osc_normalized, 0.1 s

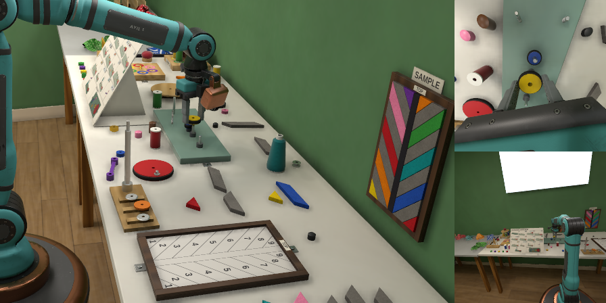R 611 -129 81, 0 0 -100, 100 8 0, 47. Base. Camera -290 -1436 690, 57 71 -41, 80 -59 8

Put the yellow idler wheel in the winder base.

[0.003, -0.002, -0.010, 0.000, 0.000, 0.000, 0.33, 0.000, 0.000, 0.000]
